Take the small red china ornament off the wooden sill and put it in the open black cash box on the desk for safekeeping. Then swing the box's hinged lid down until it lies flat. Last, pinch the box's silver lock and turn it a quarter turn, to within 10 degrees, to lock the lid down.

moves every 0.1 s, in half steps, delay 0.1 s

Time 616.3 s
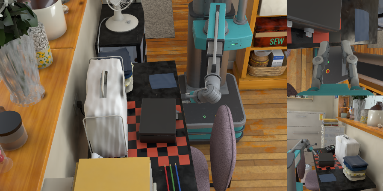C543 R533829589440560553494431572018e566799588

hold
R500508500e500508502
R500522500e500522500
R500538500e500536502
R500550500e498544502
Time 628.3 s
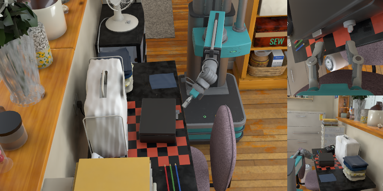C543 R533840590433558454518573566032e571811637

R500448500e500456500
R500448500e500456500
R500446500e502456500
R500448500e500456500
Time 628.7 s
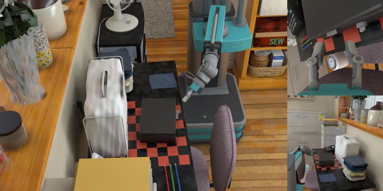C543 R533831590433558454518573566032e571803637

R500456500e498456498
R498470500e497464495
hold
R500498500
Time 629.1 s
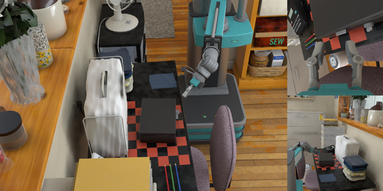C543 R533823590434560454519572567032e571794636

hold
hold
hold
hold
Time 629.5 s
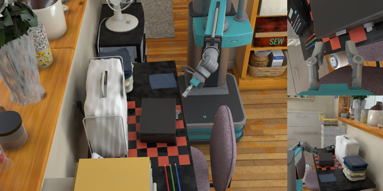C543 R533823590434560454519572567032e571794636

hold
hold
hold
hold
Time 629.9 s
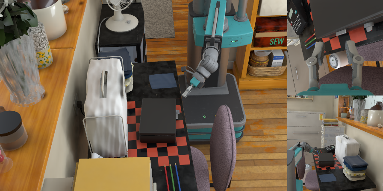C543 R533823590434560454519572567032e571794636

done
